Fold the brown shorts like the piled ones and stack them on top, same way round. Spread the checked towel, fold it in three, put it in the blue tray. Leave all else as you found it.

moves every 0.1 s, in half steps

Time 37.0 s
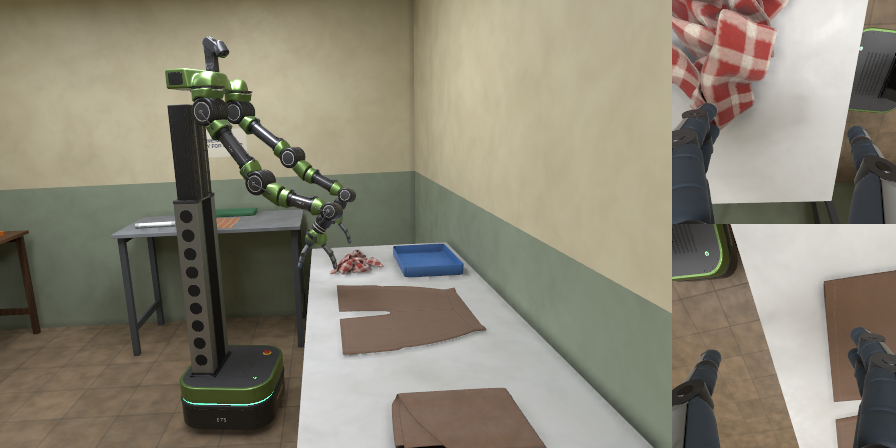C512 R479650738500600500599500490126t500425646i512574647m488574647e421565769 L497651840500600500401500511126t500575645i512426647m488426647e448548869

R498498503 L495496504
R493496502499494494500
R488490503501486486500
R476484505500478477500 Le498506503
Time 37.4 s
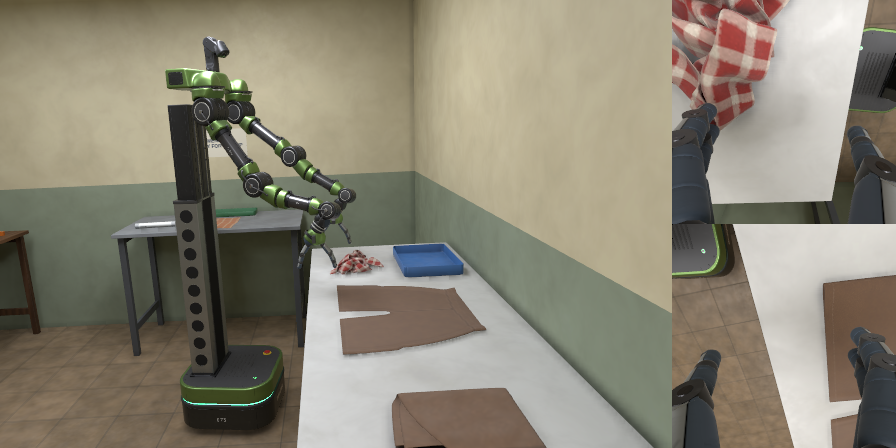C512 R478650738505600501600495495126t500425646i512574647m488574647e418568770 L497651840500600500401500511126t500575645i512426647m488426647e449546869

R466474505501474473500 Le495508504
R458470506501474473500 Le496506502
R455466506501474473500 Le502498501
R454464508500472477500 Le503496500
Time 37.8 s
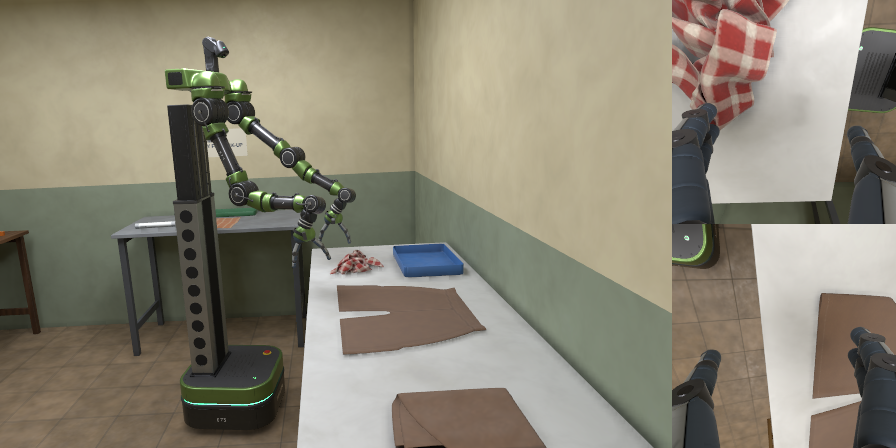C512 R472645739521598503597479510126t500425646i512574647m488574647e401577776 L497650840500600500401500511126t500575645i512426647m488426647e448548869

R452460507498470483500 Le503496500
R448454509496466489500 Le503496500
R443450509496466492500 Le502496501
R434444510495466494500
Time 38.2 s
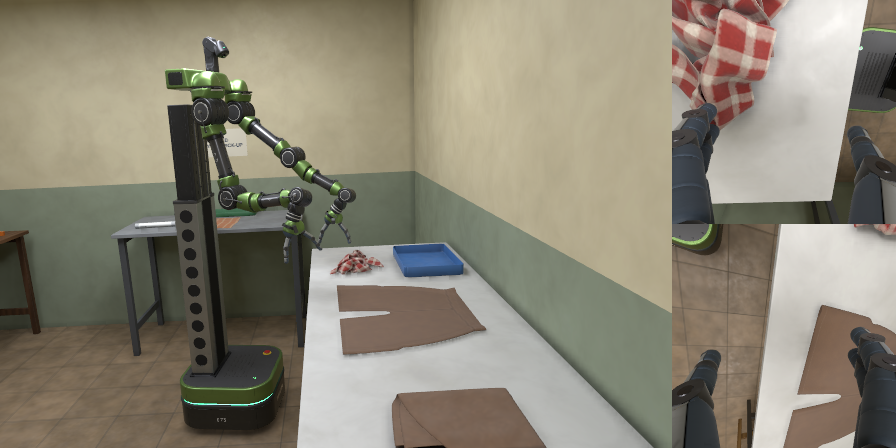C512 R463637740527596506591472530126t500425646i512574647m488574647e388582781 L497650840500600500401500511126t500575645i512426647m488426647e448548869

R432440511495466494500
R430438512495466494500
R429438511496466495500
R430442512496466495500
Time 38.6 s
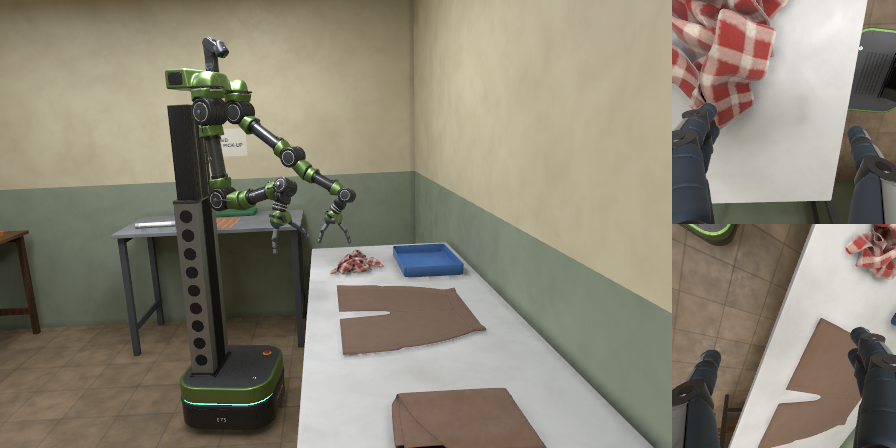C512 R452627742529595509583470547126t500425646i512574647m488574647e376584787 L497650840500600500401500511126t500575645i512426647m488426647e449547869

R434444510496464495500
R442450511496464492500
R450454510496466492500
R460464507496466492500
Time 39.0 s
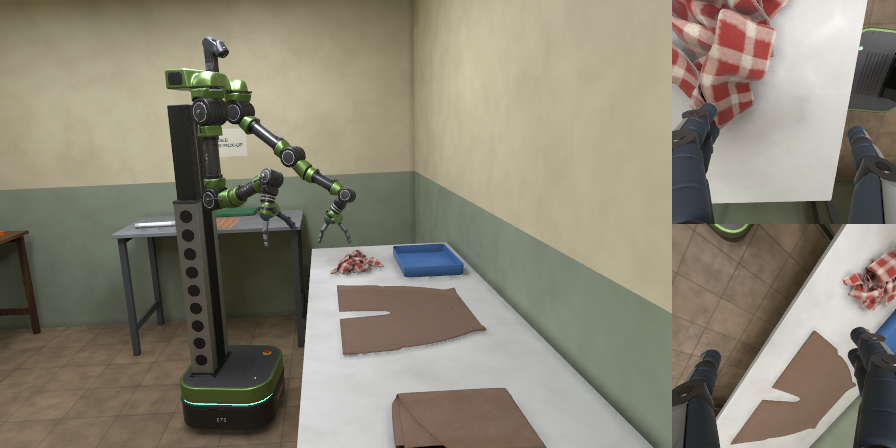C512 R441617743531594514568468566126t500425646i512574647m488574647e367584792 L497650840500600500401500511126t500575645i512426647m488426647e449547869

R471474505495466494500
R482484504496472495500
hold
hold
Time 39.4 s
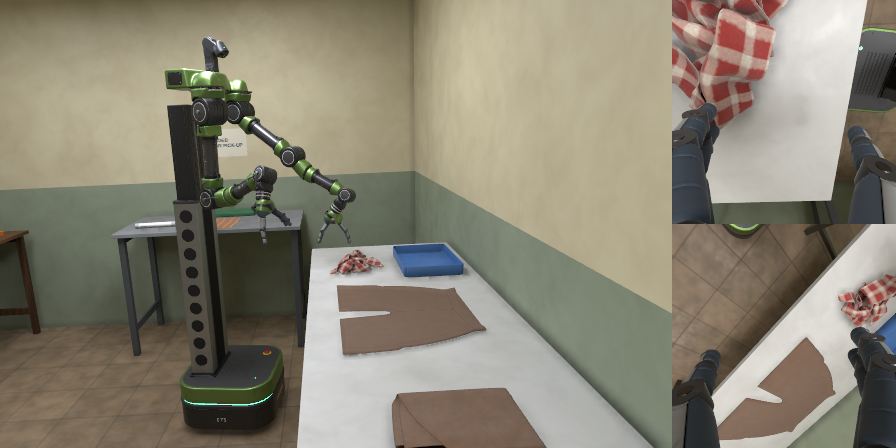C512 R438615744531593517556467576126t500425646i512574647m488574647e363584795 L497650840500600500401500511126t500575645i512426647m488426647e449547869

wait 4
R496498502
hold
R498498503
R498498503
hold
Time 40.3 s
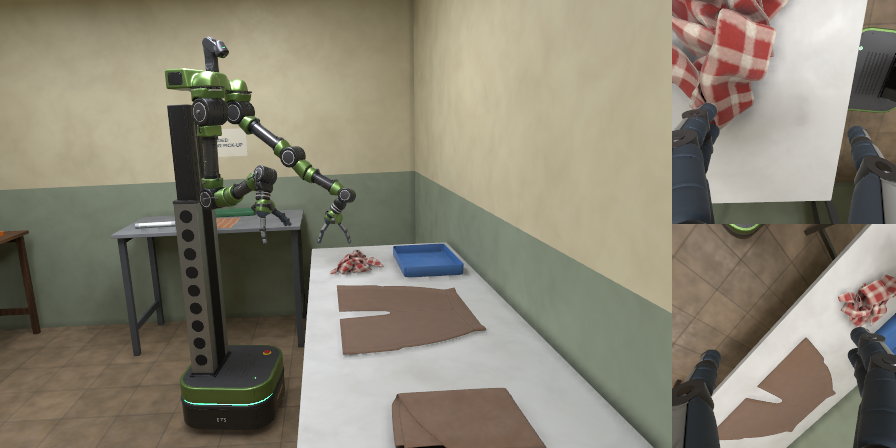C512 R438615744531593517556467576126t500425646i512574647m488574647e363584795 L497650840500600500401500511126t500575645i512426647m488426647e449547869

hold
hold
B500497500
B500492501
B501486502
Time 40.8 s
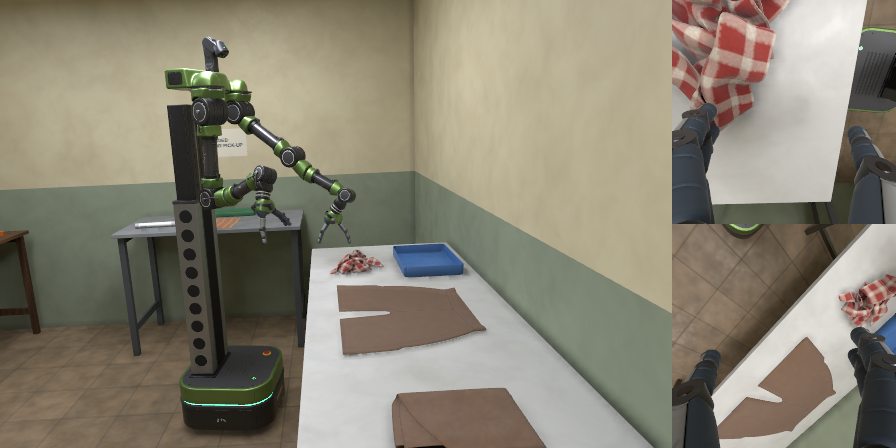C512 R438614743531593517556467576126t500425646i512574647m488574647e363584794 L497650839500600500401500510126t500575645i512426647m488426647e449547868

B502481502
B502476502
B502471503
B502466503
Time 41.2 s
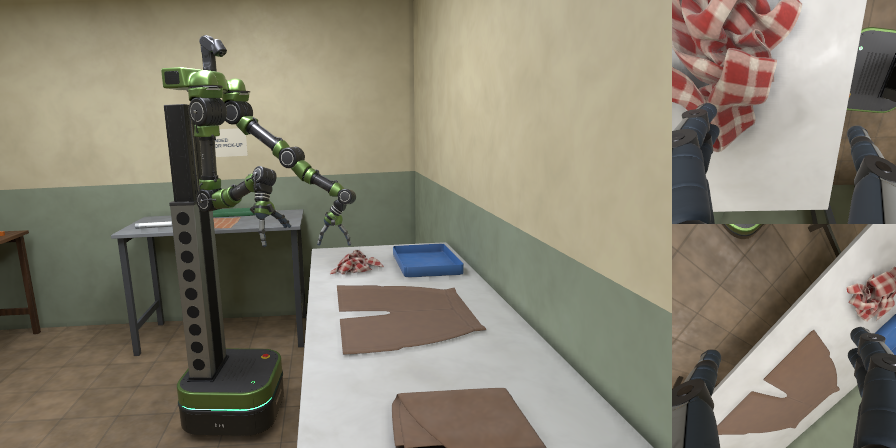C512 R438614734531593517556467576126t500425646i512574647m488574647e363584784 L497650830500600500400500510126t500575645i512426647m488426647e448547858

B502462504
B503458504
B503454505
B503450505
